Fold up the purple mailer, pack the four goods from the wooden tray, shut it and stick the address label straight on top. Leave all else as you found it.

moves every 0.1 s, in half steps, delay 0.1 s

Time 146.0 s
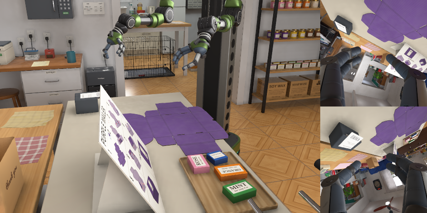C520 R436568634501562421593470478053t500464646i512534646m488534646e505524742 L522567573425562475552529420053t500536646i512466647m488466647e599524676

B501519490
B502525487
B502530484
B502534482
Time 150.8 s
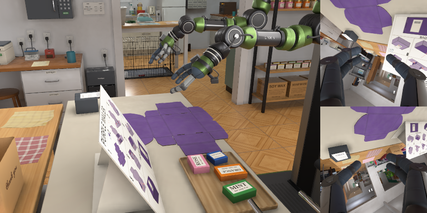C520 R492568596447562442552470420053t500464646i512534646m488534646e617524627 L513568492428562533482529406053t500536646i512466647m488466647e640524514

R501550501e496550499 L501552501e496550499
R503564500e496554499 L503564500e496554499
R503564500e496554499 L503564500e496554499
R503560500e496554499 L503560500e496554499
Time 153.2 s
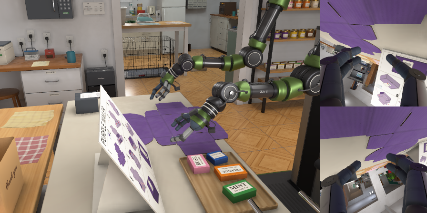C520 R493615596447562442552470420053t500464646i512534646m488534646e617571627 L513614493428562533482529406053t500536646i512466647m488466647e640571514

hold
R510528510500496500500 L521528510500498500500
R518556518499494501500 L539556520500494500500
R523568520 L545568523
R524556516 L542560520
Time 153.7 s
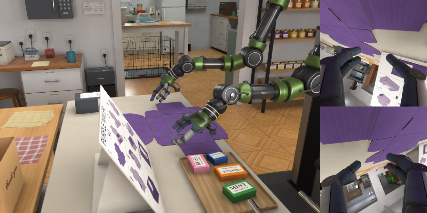C520 R494619597448562441553470421053t500464646i512534646m488534646e618571627 L515618494428562532483530406053t500536646i512466647m488466647e642572515

R544536516 L552538519
R566518522 L571520520
R580506525 L582506523
R588504526 L586504525
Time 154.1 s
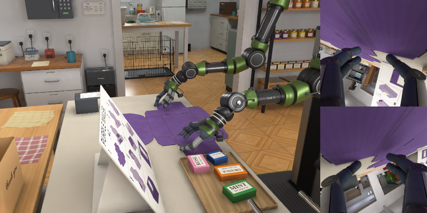C520 R499626600448561441555470422052t500465645i512534646m488534646e624573629 L523626497427561531484529406053t500535646i512466647m488466647e650575518

R580504525 L578504525
R571504520 L569504522
R555504516t500498500 L554504517
R535500510 L540498514
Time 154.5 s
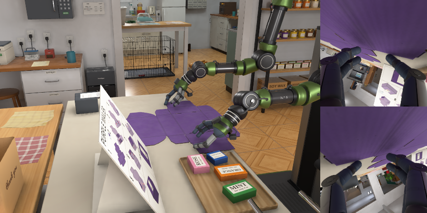C520 R512626604447561441555471421052t500465645i512534646m488534646e637577631 L536626501427561531485529406052t500535646i512466647m488466647e663577521

R504482501492504491500 L527476519501498499500
R475464491482512484500 L521452530t500501500
R445458481463526471500 L536446565504494499500
R431464476447536460500 L562458602507492496500
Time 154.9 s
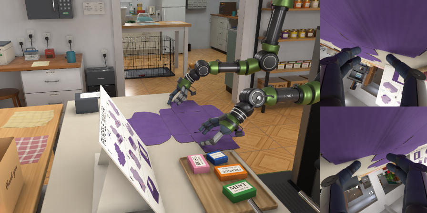C520 R514624605448560440552466421053t500464645i512534646m488534646e639577631 L542623504427562530485529406053t500536646i512466647m488466647e669578523

R424472471435544452500t500501500 L584472631507490496500
R422476470432548449500 L592476642507488496500
R421478468431548447500 L595480645507488496500
R422482464434546450500 L595480645509488494500
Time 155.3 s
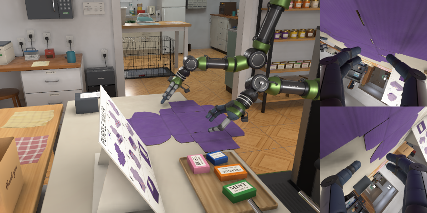C520 R501618600446550432517428433053t500464645i512534646m488534646e618571630 L555617526427563528493533406053t500536646i512466646m488466647e685577522

R430492451451536462500 L594482643509488494500
R442504442466522474500 L591488638509490494500
R464506452483512486500 L573516608506492497500
L552544572
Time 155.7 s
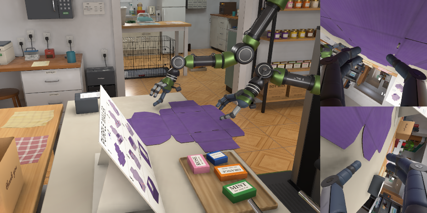C520 R490617593443543430490412454053t500465645i512534646m488534646e606566629 L568614546427564525500536407053t500536646i512466646m488466647e689576517

R494498489 L527544538503498497500
L513528518
hold
hold
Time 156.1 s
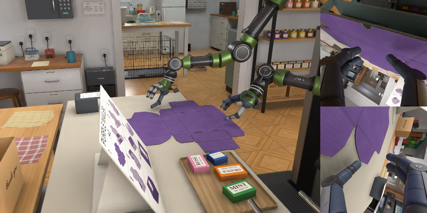C520 R488618589443542430487411457053t500465645i512534646m488534646e602564628 L574620555427564524502538407053t500536646i512466646m488466646e689576514

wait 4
L501500499
hold
hold
hold
B500499501
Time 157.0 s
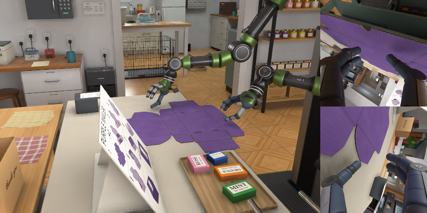C520 R488618589443542430487411457053t500465645i512534646m488534646e602564628 L574621555428564525502538408053t500536646i512466646m488466646e689576514

B496492505
B492483511
R504498504 B489478514
B492483510
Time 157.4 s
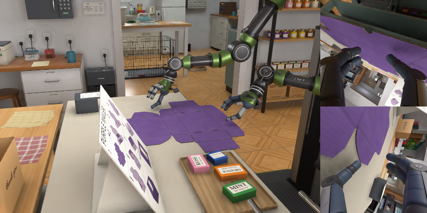C520 R489618589444543429488411456053t500465645i512534646m488534646e603564630 L576621557427564523504539408053t500536646i512466646m488466647e691576518

hold
hold
hold
hold
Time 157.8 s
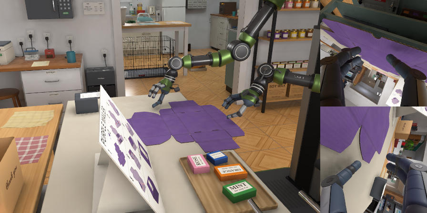C520 R489618591445542428488411457053t500465645i512534646m488534646e603564634 L577621560427564522506538408053t500536646i512466646m488466647e693576523

hold
hold
hold
L500500500
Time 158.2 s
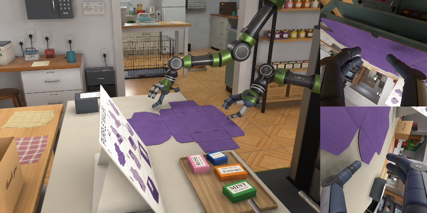C520 R490618591445542428488411457053t500465645i512534646m488534646e603564633 L577621560427564522505538408053t500536646i512466646m488466647e693576523

hold
hold
hold
hold
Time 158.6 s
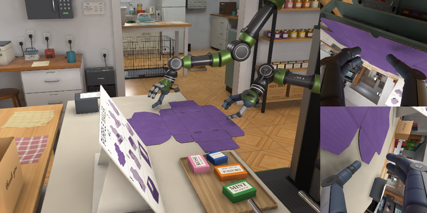C520 R489618591445542428488411456053t500465645i512534646m488534646e603564633 L577621560427564522506538408053t500536646i512466646m488466646e693576523

L501514501
L501532501
L500544500
R499498496 L501546499
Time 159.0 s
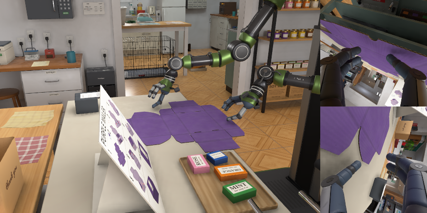C520 R490618591445542428488411456053t500465645i512534646m488534646e603564633 L577624560427564522506538408053t500536646i512466646m488466647e693576523

R492500480 L501532499
R483502460 L503518500
R478504446500498500500
R475506438
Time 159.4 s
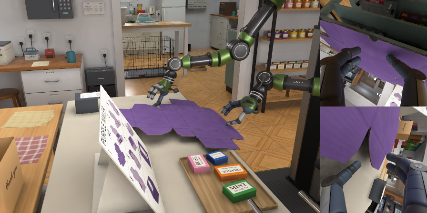C520 R488618587445542428488411457053t500465645i512534646m488534646e601563632 L577629560427564522505538408053t500536645i512466646m488466647e692576523

R472506438
R475506440 L501496499
R483502457 L500470500
L496446499
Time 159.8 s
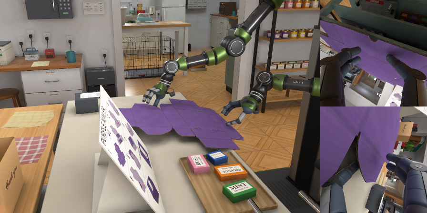C520 R483620577446542427489411457053t500465645i512534646m488534646e594557627 L577629560427564522505538408053t500535645i512466646m488466647e692576523

L469440491499500504500
L438452483499502507500
L407470474497504511500
L388484467497506514500
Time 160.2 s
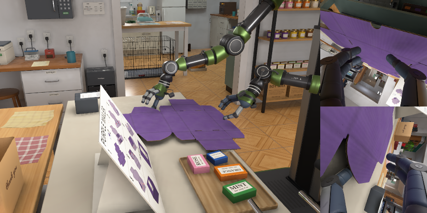C520 R482620575446542428489411456053t500465645i512534646m488534646e592555626 L571620558426563522504538407053t500536646i512466646m488466647e691576525

L380492464496506516500
L383500464494506514500
L410516471496504510500
L444534480499502507500
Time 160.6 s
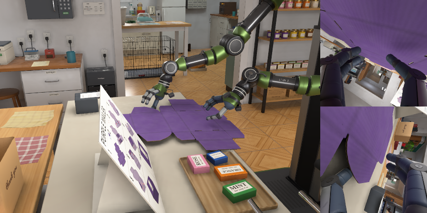C520 R482620575446542428489411456053t500465645i512534646m488534646e591555626 L551619553422558524498536407053t500536646i512466646m488466647e680578531

L473544490
R506496497501498501500 L492546497
R517490489506488509500 L499530499499500501500
R530480479508478517500 L501520501
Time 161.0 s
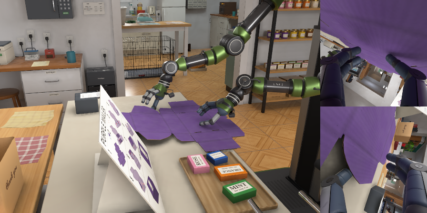C520 R483620575446542427489411456053t500464645i512534646m488534646e592555626 L546625551420556524496535406051t500534645i512466646m488466646e674578532

R535466479514468526500 L503518503
R535452487518460533500
R537444497521452535500 Lt500504501
R541440504521448535500 Lt500505502
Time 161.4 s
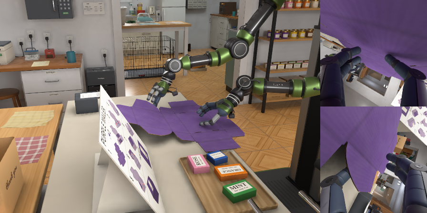C520 R488614572454541421511415449055t500462646i512534646m488534646e597559626 L546625551420555523496533406050t500533644i512466646m488466647e674578532

R544440507522448534500t500503500 Lt500506502
R548444509521446533500t500504500
R552448513521446533500 Lt500507502
R558452516518444533500 Lt500507502
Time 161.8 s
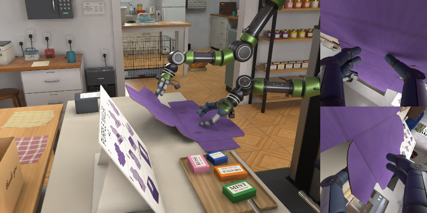C520 R497604574473545415546428448054t500463646i512534646m488534646e605565629 L546625551420555523496533406050t500533645i512466646m488466647e674578532

R565456520518444533500t500504500 Lt500508502
R571458520515444533500t500504500
R580464525514444531500 Lt500509501
R589470530511444531500t500504499
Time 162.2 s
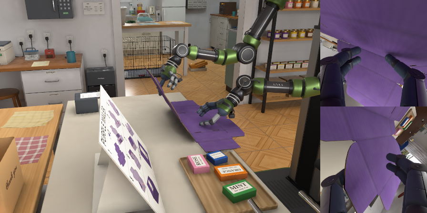C520 R507598577489549414570442458054t500464646i512534646m488534646e609567631 L546625551420555522496533406051t500533645i512466646m488466647e674578532

R600478533510444530500t500504499 Lt500509501
R607488535508446528500t500504499 Lt500510501
R612502536507450524500
R614516536504456521500
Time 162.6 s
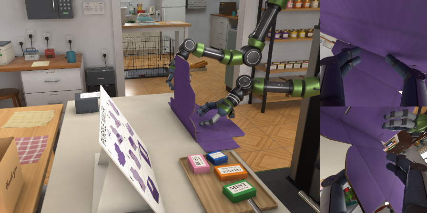C520 R523595582507554416588458480052t500465645i512534646m488534646e618571635 L546625551420555523496533406051t500534645i512466646m488466646e674578532

R613530535503464517500 Lt500510501
R603538530501472516500 Lt500511502
R571530520501482510500t500502500
R538518510
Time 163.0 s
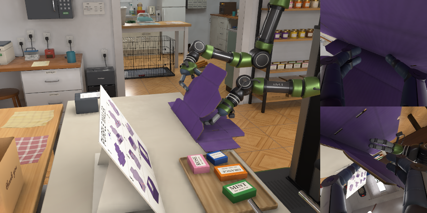C520 R541599588517557420595468497051t500466645i512534646m488534646e632576638 L546625551420555523496533406052t500534645i512466646m488466647e674578532

Rt500501500
R503504500500498500500 Lt500511501
hold
Rt500501500
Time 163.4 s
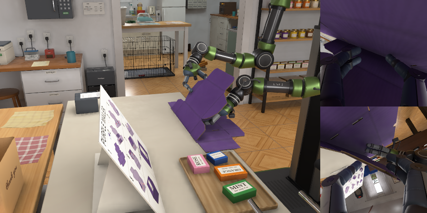C520 R544601589518557420595469499051t500466645i512534646m488534646e636576638 L546625551420555523496533406052t500535646i512466646m488466646e674578532

Rt500499500
Lt500512501
hold
R497502497
R496502496
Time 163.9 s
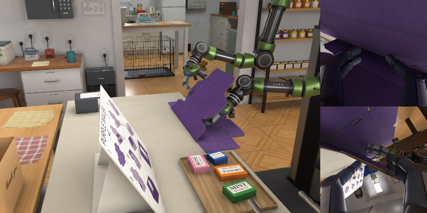C520 R544601589518557420595469500052t500465645i512534646m488534646e636576638 L546625551420555523496533406052t500535646i512466646m488466647e674578532

hold
Lt500512501
Rt500499500
hold
Lt500513500
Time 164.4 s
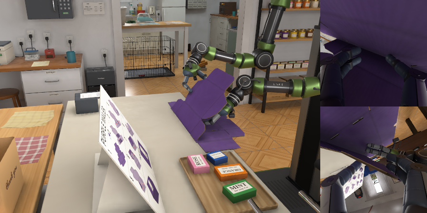C520 R544601588518557420595469499053t500465645i512534646m488534646e635576638 L546625551420555523496533406052t500535646i512466646m488466646e674578532

R487494493500504497500t500492500i500507500m500507500
R458472480500510492500t500489500i500508500m500508500
R428458464499520487500i500506500m500506500
R408460456497528486500t500484500i500511500m500511500 Lt500512501
R411488458499528493500t500490500i500506500m500506500
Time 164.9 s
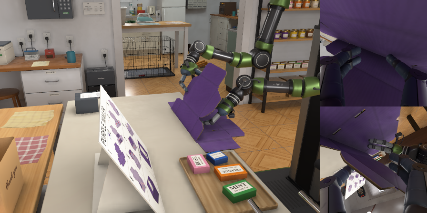C520 R539598586516556419594466495068t500455645i512541646m488541646e630575637 L546625551420555523496533406053t500536645i512466646m488466647e673578532

R432536471500522508500t500486499i500511500m500511500
R458580483507514524500i500507500m500507500
R475610489514512537500t500491499i500508500m500508500 Lt500513502
R480618486524514541500t500494500i500506500m500506500
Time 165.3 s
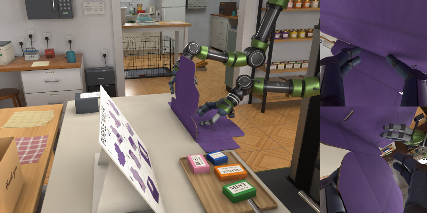C520 R526601580505556418593467483092t500441645i512551647m488551647e624573635 L546625551420555523496533406053t500535645i512466646m488466646e674578532

R482612482535524538500
R482592473542532531500t500503501
R482570467547538521500t500507501
R480550466544538516500t500508501
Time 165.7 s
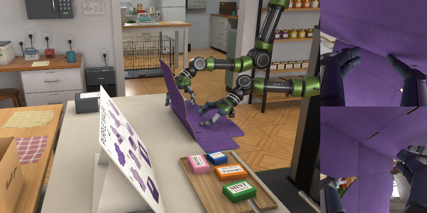C520 R522619578484568429595490469104t500435645i512556647m488556647e630575634 L546625551420555523496533406053t500535646i512466646m488466647e674578532

R489550474530528510500t500507501
R493548484t500506501 L504510499
R499536493 L514484500501498499500
R504532499 L535466510497498500500t500512501
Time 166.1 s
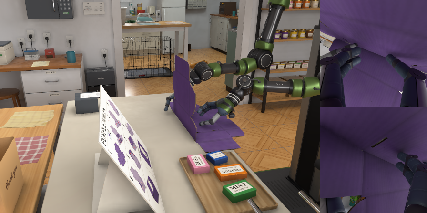C520 R518625574468578446588503453097t500443646i512559645m488556647e630575630 L546625552420555523496534406055t500537646i512466646m488466647e674578532

L576470534487496504500t500508500
L614486559479496510500t500495499
Ri500496503 L644504574472494514500t500490499
Rt500499500 L654514579469494517500t500489499
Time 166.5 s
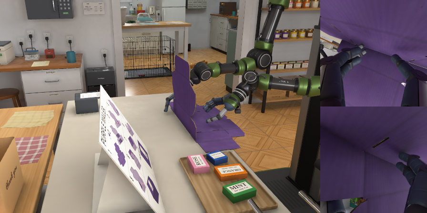C520 R518626574470579446589502454096t500444646i512559645m488556647e629574630 L556621556419555518498528404064t500546647i512466646m488466646e681578530

Ri500496504 L654518579467496518500
L637530570469496517500
R504530499 L599554552477498514500
L554576531486500508500
